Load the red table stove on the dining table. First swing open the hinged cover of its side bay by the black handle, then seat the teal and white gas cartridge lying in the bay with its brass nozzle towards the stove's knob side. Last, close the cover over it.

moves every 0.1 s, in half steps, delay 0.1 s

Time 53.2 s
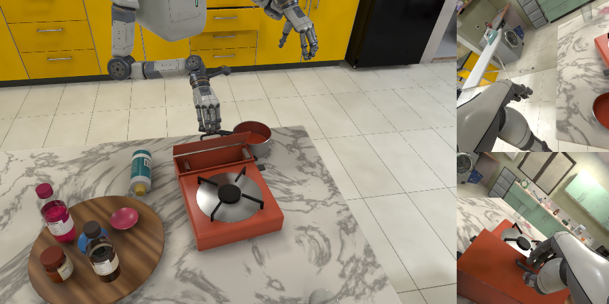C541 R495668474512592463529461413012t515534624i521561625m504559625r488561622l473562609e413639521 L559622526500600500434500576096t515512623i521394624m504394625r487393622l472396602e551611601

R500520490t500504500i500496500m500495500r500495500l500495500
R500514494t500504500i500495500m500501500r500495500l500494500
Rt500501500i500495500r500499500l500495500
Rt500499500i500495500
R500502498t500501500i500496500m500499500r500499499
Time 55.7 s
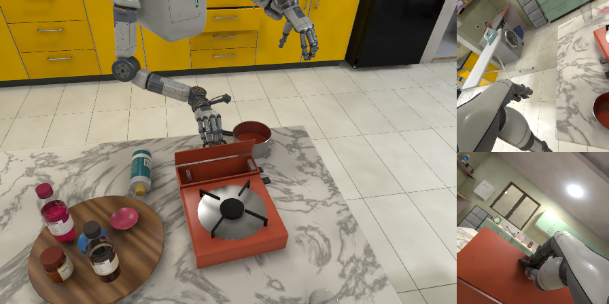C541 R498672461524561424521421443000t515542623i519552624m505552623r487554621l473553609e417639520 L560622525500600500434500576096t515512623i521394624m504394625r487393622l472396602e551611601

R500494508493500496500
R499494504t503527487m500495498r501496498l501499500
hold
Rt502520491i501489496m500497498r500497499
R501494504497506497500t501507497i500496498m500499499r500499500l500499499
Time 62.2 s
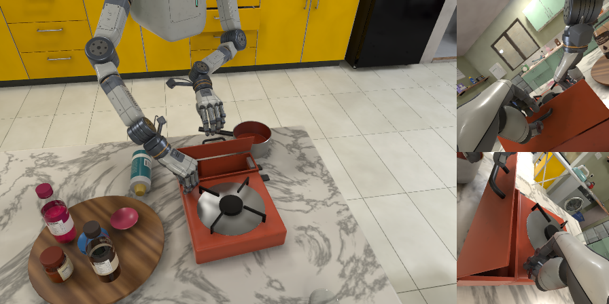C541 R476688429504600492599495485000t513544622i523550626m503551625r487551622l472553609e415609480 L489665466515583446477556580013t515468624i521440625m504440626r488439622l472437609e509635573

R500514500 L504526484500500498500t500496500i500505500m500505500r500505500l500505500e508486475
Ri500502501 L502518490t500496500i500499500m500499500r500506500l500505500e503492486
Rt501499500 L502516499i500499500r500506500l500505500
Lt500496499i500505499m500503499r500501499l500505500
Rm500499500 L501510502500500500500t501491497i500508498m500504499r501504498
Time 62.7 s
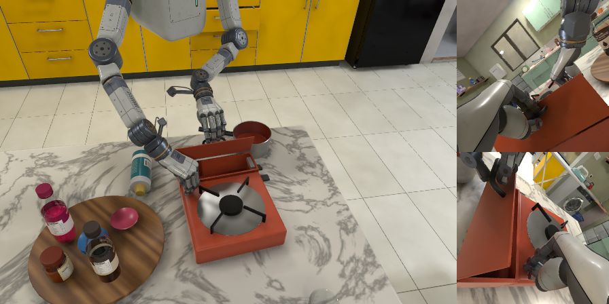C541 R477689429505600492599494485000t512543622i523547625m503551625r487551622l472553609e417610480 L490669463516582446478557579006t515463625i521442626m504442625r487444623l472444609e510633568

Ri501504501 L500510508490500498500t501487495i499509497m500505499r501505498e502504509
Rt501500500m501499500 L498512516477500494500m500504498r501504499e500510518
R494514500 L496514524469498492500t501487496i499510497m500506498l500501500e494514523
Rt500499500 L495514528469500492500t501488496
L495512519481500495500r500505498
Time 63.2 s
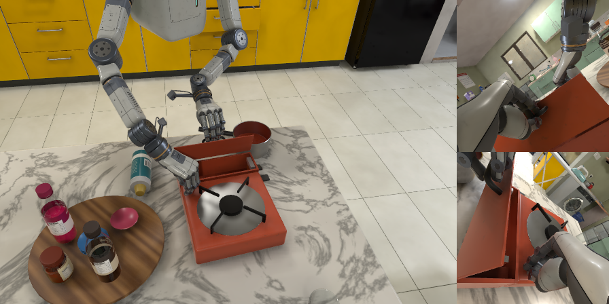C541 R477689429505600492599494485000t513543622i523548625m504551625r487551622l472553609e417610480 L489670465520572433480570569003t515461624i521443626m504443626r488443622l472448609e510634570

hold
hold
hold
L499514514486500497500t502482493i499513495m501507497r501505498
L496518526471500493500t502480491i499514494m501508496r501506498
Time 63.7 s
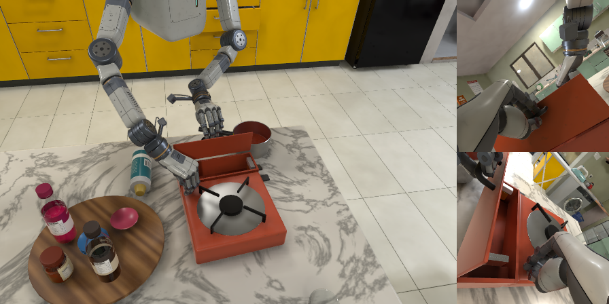C541 R477689429505600492599494485000t513543621i523548625m504550625r487551622l472553609e416610480 L489670467522565427483576562003t515461624i521443626m503443626r487444622l472448609e509635572

L495520530473500493500t502479491i499515494m501509496l501501500
L494518525481500495500
L495518521488500497500
L496516517494500500500t501484494i500511496m500506497r501504498
L496516516t500495498i500504499m500502499r500501500
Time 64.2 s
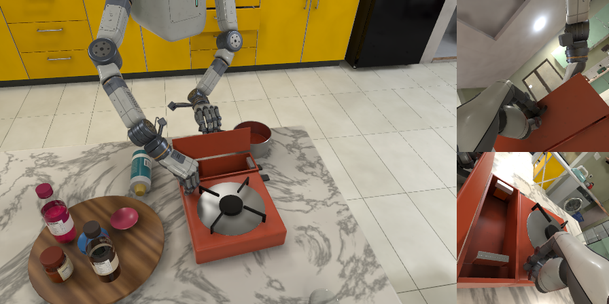C541 R477689429505600492599494485000t513543621i523548625m504550625r487551622l472553609e416610480 L487672472525546415488589545002t515461624i521444626m504444626r487444622l473449609e505636572

L497514512t500501500i500499500m500499500r500499500l500498500
L498514510t500503500i499497500m500497500r500497500l500496500
L500512508t500505500i499495500m500495500r500495500l499494500
L500508508t500508500i500493499m500493499r500491500l499489500
L498502510i500495498m501494499r500493499l500492500
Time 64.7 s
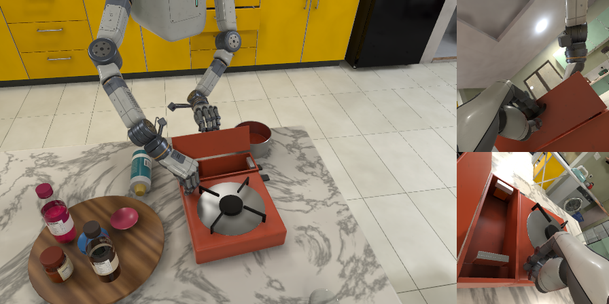C541 R477689429505600492599494485000t513543621i523548625m504550625r487551622l472553609e416610480 L487674475525545414488589543011t515464624i521438627m504439626r487440622l473446609e504636573

L495492519502498500500i500497498l500492500
L492482525504500501500i500500499m500500499r500500499l500494500
L494486517i500501500m500502500r500502500l500496500
hold
Li500501501
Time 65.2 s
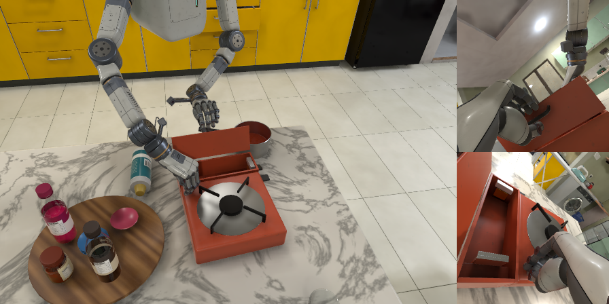C541 R477689429505600492599494485000t513543621i523548625m504550625r487551622l472553609e416610480 L485672480524547415487588545021t515470624i521434625m504434625r487434621l472433609e508638578

hold
L500500498i500501500
hold
R494502499500504502500t500496501i501507503m500503501r500504501l499503501 L499496506504498501500t500504500i500497500m500496500r500496500l500496500
R492480500501512502500t500480503i503521505m499514502r499514502l498516503 L495484521508498502500i500496500
R489466501501522502500t499462503i502537504m499532502r499532501l499534501 L498478532512502503500
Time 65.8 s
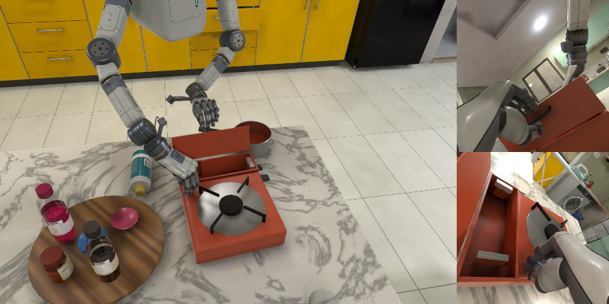C541 R476689429504600493598495483000t513540622i524553626m504552626r487553622l471555610e415610480 L485671481525549416487587547024t515472624i521434625m504433625r487433621l472431609e508638579

R484466504501530502500t500462501i499536500m500532500r500533500l500530499 L513480532512504503500
R478476505501534502500t501475499i499523498l501519497 L523484531512504503500
R476480504502538500500t501490498i498514497m501514497r501513498l502511496 L526484529512504503500
R476480506504538501500t501498499i498510497 L528484528512504503500
R476482506504540501500t501500500i498508497m500505499e467486508 L537488526514504503500
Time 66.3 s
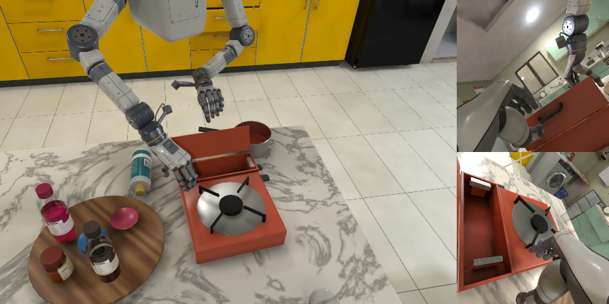C541 R471681430500600493589497455075t513500624i523590628m504590626r487591622l471591608e404599478 L489666490520559422486581557028t515474624i521432625m504431625r487431621l472429609e518637591

R474484504504542501500m500501500l501500500e467506516 L544490523514506501500
R472484503504542501500i500504498l501498501e468512519 L546490524514506501500
R466482504504552501500i500504498l501499501e470512521 L556490531516508504500e562464534
R459480508504566501500t501501500i500503497l500501500e470508519 L571486538519510505500e574446541
R452480511504576499500 L580484543524510504500e575434548
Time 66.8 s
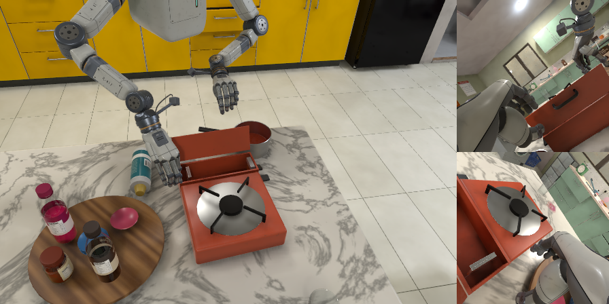C541 R462676432497600499561501421077t514500624i521592628m504592625r487593622l473593608e395599482 L503663498514570430488571569028t515474624i521432625m504431625r487431621l472429609e532631600

R453486515505578497500t501501501i500502498 L576484542524510504500e565430543
R452492517505578497500i500499499 L562486534519508505500e551438535
R453494521505578497500 L543492525514506503500e531456524
R455498524505576495500 L524496512e516476512
R454502526505576495500 L509498504502500500500
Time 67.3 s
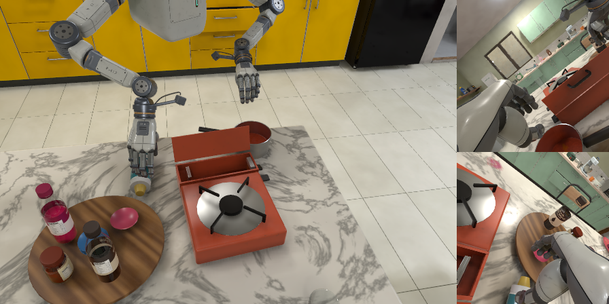C541 R449672437501600504492504400076t515501625i521593625m504592625r487593622l473594608e390600485 L519660508506582443492558581028t515474624i521432625m504431625r487431621l472429609e547614611

R454506528505576495500
R455510530503578495500
R457518532501578494500
R459526533501576494500
R465536532501576494500
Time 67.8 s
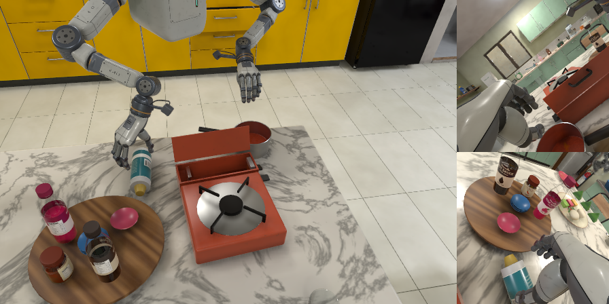C541 R437675445510599503428509432076t515501625i521592625m504592625r487593622l473594608e391603486 L519660508506582443492557582028t515474624i521432625m504431625r487431621l472429609e548613611

R476546531500574494500e518532509
R485548527497564495500
R491540518497546497500
R495524511499526498500
R499510506500510498500
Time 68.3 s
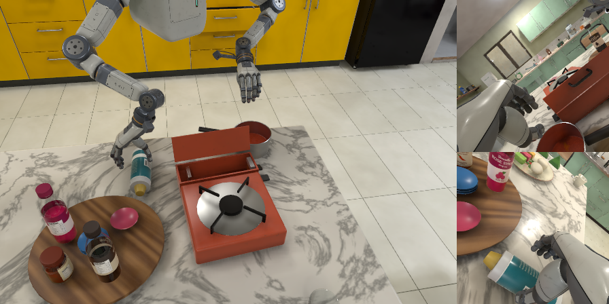C541 R432686452514599495403513481076t515501625i521592625m504592625r487593622l473594608e395612489 L519660508506582443492557582028t515474624i521432625m504431625r487431621l472429609e548613611

hold
hold
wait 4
L498502500
hold
L500500500
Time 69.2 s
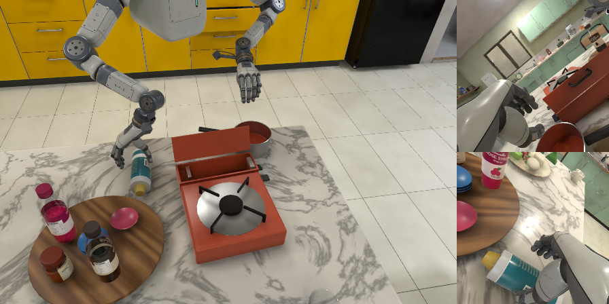C541 R432687452515599495402514483076t515501625i521592625m504592625r487593622l473594608e395612490 L519660508506582443492557582028t515474624i521432625m504431625r487431621l472429609e548613611

hold
R500504500
R503518505
R504532509
R506538510500502500500
R505538512
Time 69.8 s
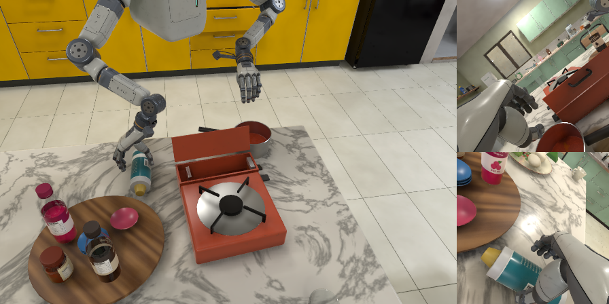C541 R433692454515599496402514484076t515501625i521592625m504592625r487593622l473594608e396614491 L519660508506582443492557582028t515474624i521432625m504431625r487431621l472429609e548613611

R505536512
R504530507
R503516505
R500504502
hold
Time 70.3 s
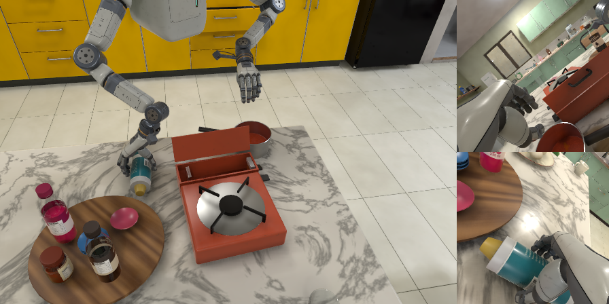C541 R434699456515599495402514484076t515501625i521592625m504592625r487593622l473594608e400619493 L519660508506582443492557582028t515474624i521432625m504431625r487431621l472429609e548613611

Rt500503499i500494500m500495500r500495500l500496502
hold
Rt500504500i500494500m500495500r500495500
Rt500506500i500494500m500495500r500495500l500494500
Rt500506500i500494500m500495500r500495500
Rt499500500i500494500m500495500r500495500l500495500
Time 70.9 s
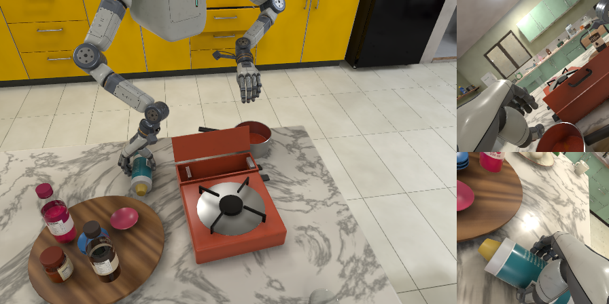C541 R434699456515599495402514484065t515506624i521585625m504586625r487586622l473588609e399619493 L519660508506582443492557582028t515474624i521432625m504431625r487431621l472429609e548613611

Rt500501500i500499500m500500501r500494500l500496500
Rt501521499i499491500m500496500
Rt503540493i499484498m500492498
Rt504550486i499476496m500488497r500494499
Ri500475495m500488497
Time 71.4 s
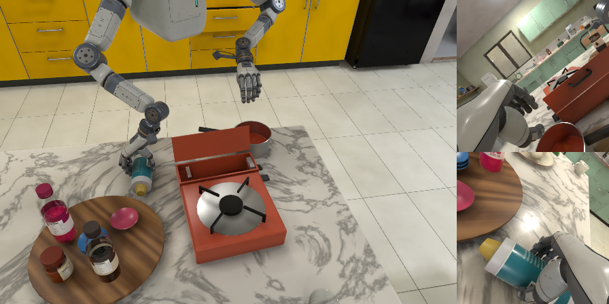C541 R434699456515599495402514484059t516509625i521582625m504583626r487582622l473581609e399619493 L519660508506582443492557582028t515474624i521432625m504431625r487431621l472429609e548613611

Rt503548486i500473495m501485497r501493499l500497500
hold
Rt502547485
Rt502548485
R500500500
R500488500
R500474500
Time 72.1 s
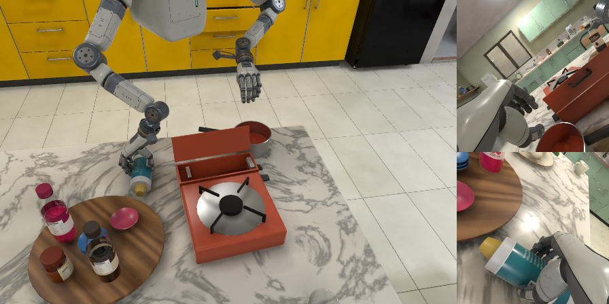C541 R434699456515599495402514484058t516510625i521582625m504583625r488582622l473578609e399619493 L519660508506582443492557582028t515474624i521432625m504431625r487431621l472429609e548613611

R500454498500494500500
R500436500500488502500
R500422500500478502500e469456482
R502416499500468502500e468450482
R508418500501464504500e475454485
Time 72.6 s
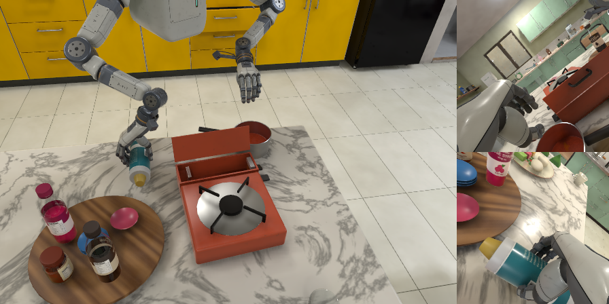C541 R434685456514599496404513475058t516510625i521582625m504583625r488582622l473578609e394612490 L519660508506582443492557582028t515474624i521432625m504431625r487431621l472429609e548613611

R519424499500464502500e485462486
R528434497500466502500t501547485e495474486
R533440498499466504500e503484488
R542446498500466502500e511490488
R547452495500466502500e516496487
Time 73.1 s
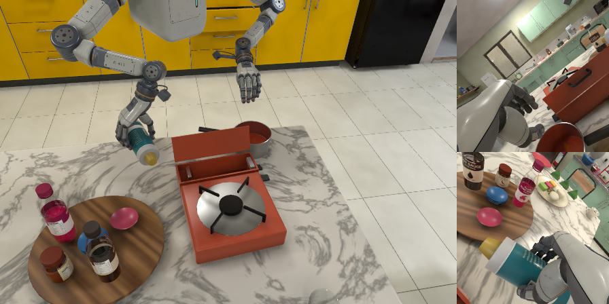C541 R440665455512599500418510444058t516510625i521582625m504583625r488582622l473578609e390603486 L519660508506582443492557582028t515474624i521432625m504431625r487431621l472429609e548613611

R553458495498464501500e522502487
R555466495498464501500e526504488
R559472496500466502500e530506487
R561476495498466501500
R561482495498464501500
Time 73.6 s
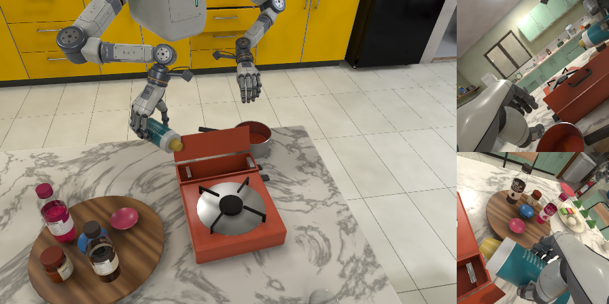C541 R454655454509600502441507420058t516510625i521582625m504583625r488582622l473578609e397603483 L519660508506582443492557582028t515474624i521432625m504431625r487431621l472429609e548613611

R561486497498464501500
R563490495498466501500
R565494494498466500500
R565498496498464500500t500547485
R565498496496464499500
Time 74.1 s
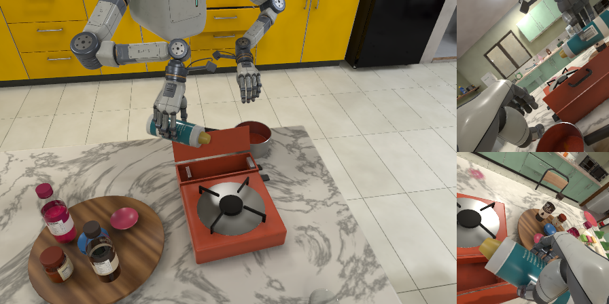C541 R471652453507600503471505404058t516510625i521582625m504583625r488582622l473578609e407606480 L519660508506582443492557582028t515474624i521432625m504431625r487431621l472429609e548613611

R567498496496466499500l500498500
R571498495498466500500
R571504495498466500500
R569516495496466499500
R557540496496464499500e525506500
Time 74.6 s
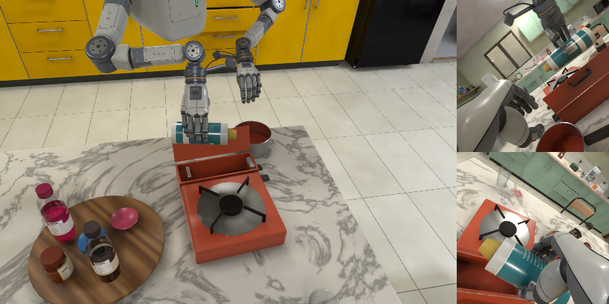C541 R490653451506600503504502400058t515510625i521582625m504583625r488583622l472578609e417608479 L519660508506582443492557582028t515474624i521432625m504431625r487431621l472429609e548613611

R538560497498468500500
R519574499498476500500
R506578501499486498500
R498562501
R498544501500500500500
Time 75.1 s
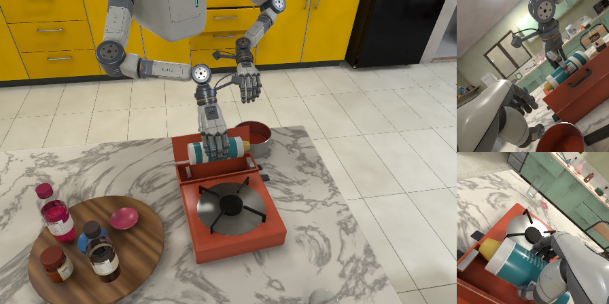C541 R500669451506600502530500405058t515510625i521582625m504583625r488583622l472578609e421612481 L519660508506582443492557582028t515474624i521432625m504431625r487431621l472429609e548613611

R498520501500500500500
hold
hold
hold
R502506509500502498500
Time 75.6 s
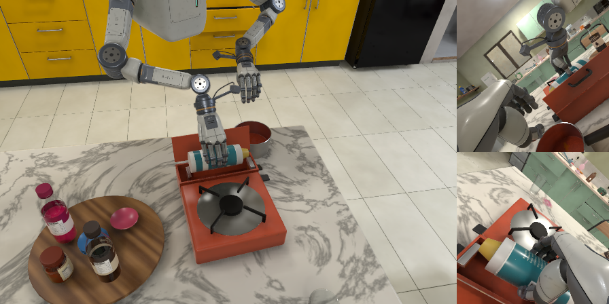C541 R500675451506600502530500405058t515510625i521582625m504583625r488583622l472578609e421614483 L519660508506582443492557582028t515474624i521432625m504431625r487431621l472429609e548613611

R504514516
R504520516500502498500
R502522509
R499524504
R496524499
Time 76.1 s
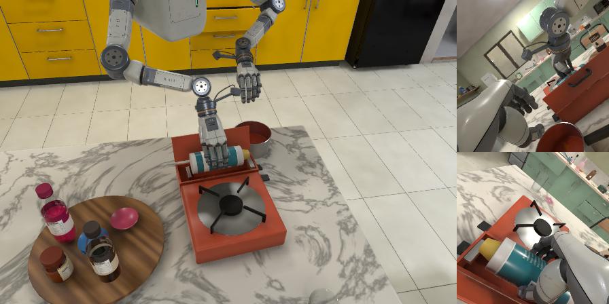C541 R500680454508600502529500404058t515510625i521582625m504583625r488583622l472578609e422617484 L519660508506582443492557582028t515474624i521432625m504431625r487431621l472429609e548613611

R498522500
R498518500
R500514500e504500501
R500510500e504498499
hold
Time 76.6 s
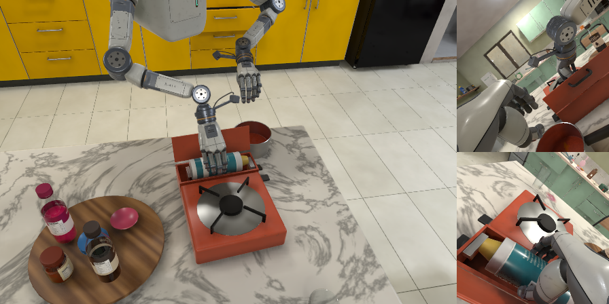C541 R500686454508600502529500404058t515510625i521582625m504583625r488583622l472578609e423618486 L519660508506582443492557582028t515474624i521432625m504431625r487431621l472429609e548613611

hold
hold
hold
R500500500t501537492i500479497m500489499r500494500l501499500
Rt500513499i500493500m500496500r500498500l500499500
Rt500499500i500501500m500501500r500501500l500501500
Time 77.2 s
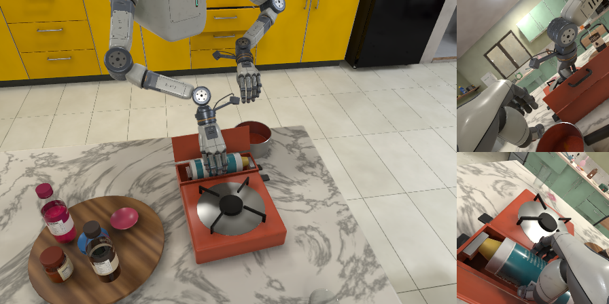C541 R500687454508600502529500404058t515510625i521582626m504583626r487583622l473578609e423618486 L519660508506582443492557582028t515474624i521432625m504431625r487431621l472429609e548613611

Rt500497500i500503500m500503500r500503500l500503500
Rt500496500i500505500m500505500r500505500l500506500
R498498500t500495500i500505500m500505500l500509500
Rt500499500i499500500m500500499r500500499
R500502500t500501500i500498500r500499500
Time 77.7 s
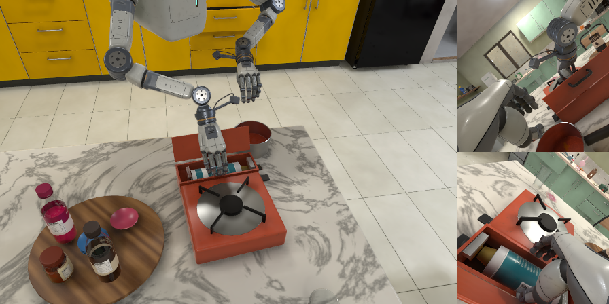C541 R500687453508600502529500404068t515505625i521588626m504588626r487588622l473587609e423618486 L519660508506582443492557582028t515474624i521432625m504431625r487431621l472429609e548613611

R500502500t500503500m500497500
R500500498t500503499
R501496496t500502500 Lt500496500i500504500m500505500r500505500l500505500
R501484494500492500500 L495506495
R502472490498480501500t500505500i500496500m500495500r500495500l500494500 L489512487498498500500i500504500m500505500r500505500l500505500
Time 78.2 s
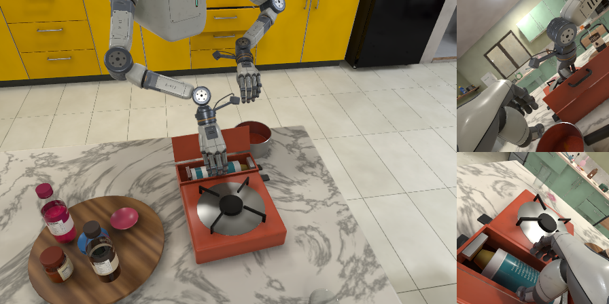C541 R500686453508600502530500404062t515508624i521586626m504585626r487586622l473588609e424618486 L519660508506582443492557582024t515472624i521434625m504434625r487434621l472432609e548613611

R503468488497466503500t500504500 L485516478496496499500t500497500i500504500m500505500r500505500l500505500
R503472488497456505500t500504500i500496500m500495500r500495500l500495500 L483522471496496499500t500497500i500504500m500505500r500505500l500505500
R504480484495452505500t499504500i500496500m500495500r500495500l500495500 L478528466494496499500t500497500i500504500m500505500r500505500l501505500
R503490480495452505500i500495500m500494500r500495500l500495500 L474530463494494499500t500497500i500505500m500505500r500505500l501506500
R501500478495452505500t500504500i500495500m500494500r500495500l500495500 L473530460494492499500t500497500i500505500m500505500r500505500l500505500
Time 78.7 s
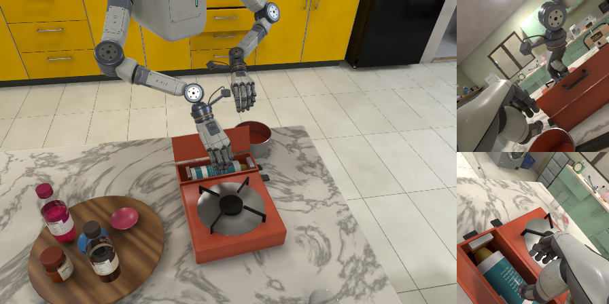C541 R501679449503600500562498422050t515514625i521580626m504578626r487579622l473580609e419612481 L514666501509580440489561579012t515468624i521440625m504442625r487441622l472440609e543621605

R501508478495450503500t500504500i500494500m500494500r500495500l500495500 L473532458494494499500t500496500i500505500m500505500r500505500l500505500e463534458
R499510479495450503500t500504500i500494500m500494500r500494500l500495500 L475532461494494499500i500505500m500505500r500505500l500504500e463530460
R500510477493452502500t500504500i500494500m500494500r500494500l499495500e515470483 L474528463494494499500t500496500i500505500m500504500e462528464
R499510479494458500500t500505500i500494500m500494500r500494500l499495500 L480522472494496500500t499496500i500504500e468520471
R501508480494462499500t500505500i500493500m500494500r500494500l500495500 L486516480496496501500t499496501
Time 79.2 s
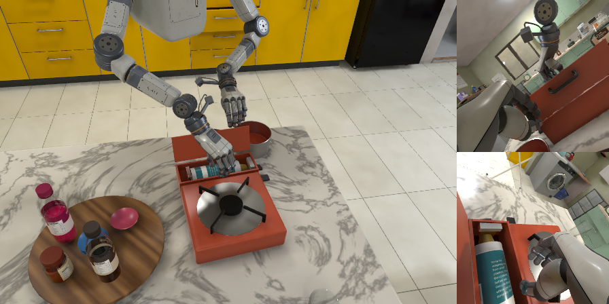C541 R501681443501600495590497457035t515520625i521571626m504568626r487570622l472572609e421605477 L507674490513576436485565575000t516463624i521448626m504449626r487448622l472447609e532630594

R502508482496466499500t500505500i500493500m500494500r500494500l500495500 L489514485498498500500t500496500
R500506482496470501500t500505500i500493500m500494500r500494500l500495500 L491510485498498500500t500499500i500502500
R501506486496474499500t500505500i500493500m500494500r500494500l500495500 L492508490t501487495i500508497m500504498
R501504494498484500500t500505500i500493500m500494500r500494500l500495500 L495504495t503474488i499515493m500507496
R500502500t500506500i500493500m500494500r500494500l500495500 Lt504472487i498515493m500507496
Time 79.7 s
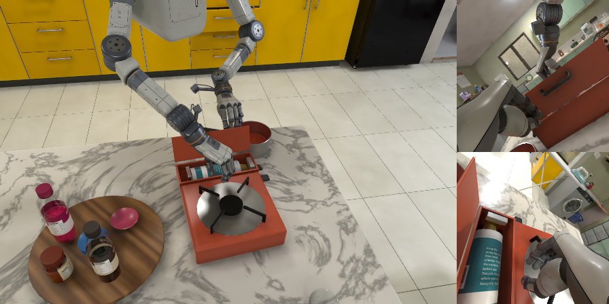C541 R501683438504600492598495483017t515527625i521560626m504559626r487561622l472564609e426606477 L504677486515575435484567573000t514459624i521451625m504451625r487449622l472447609e527633590

Rt500506500i500493500m500494500r500494500l500495500 Lt503485494i498507497m500503499
Rt500506499i500494499m500495499r500494500l500495500 Lt502494498i498500500m500501500
Rt500506500r500495499l500495500 Lt501502500i498496501m500499500
Rt500505500l500495500 Lt501503501i500498501
Rt500504500 Lt502500500i500499500m500501500
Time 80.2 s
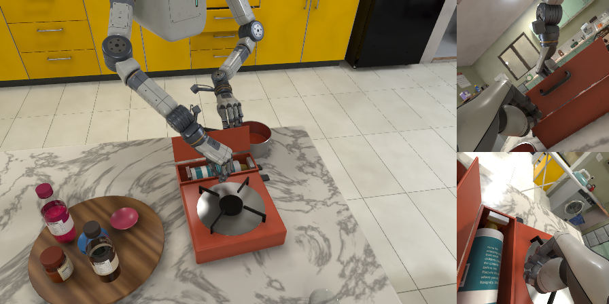C541 R501683438504600492599495485000t515536624i521551625m504551625r487552622l472556609e427606478 L504677486515575435484567573000t512456623i522451625m503449625r487449622l472447609e527633590

R500504500t500505500r500499500l500498500 L500500498m500501500
R500516500t500505500 L503496488
R502526500t500507498i499497499m500498500 L505492481t501500499
R502526500500500498500t502521491i499488495m500494497 L507492479
R500520500t503523489i499486494m500493497 L507494481
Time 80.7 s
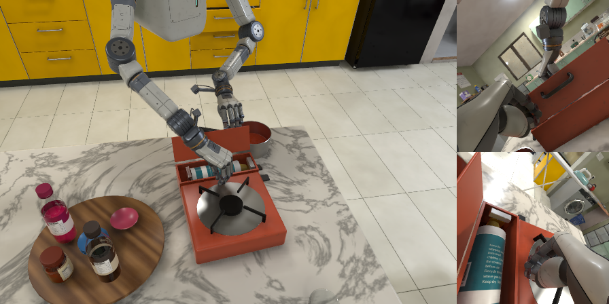C541 R501687438504600492599495485000t515542624i521551625m504550625r487551621l472553609e429608479 L505676483514575435484567573000t513457623i522450625m503449625r487449622l472447609e527633588

R500514500t502513495i499491497m500497499 L504496484
R500512500t501503499i498496499m500499500 L504494484502500500500
Rt500499500i498499500m500501501 L508488477506500501500
Rt501510496i499494497m500499499 L510484468512498503500
Rt504527487i498484493m501495497 L513484456516498504500
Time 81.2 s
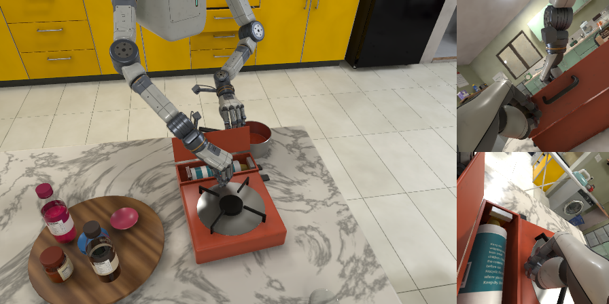C541 R502689438505600492599494484000t515542624i522550626m504548624r487551621l472553609e431610480 L507674478514577438483564575000t513458623i522450625m504451625r487449622l472447609e527632584

Rt507540475i497476487m501490494 L515486450516500502500
Rt507539475 L515492450516500502500
L514498452516500504500e508472444
L513506456516500504500
R494506500 L512510462512500503500
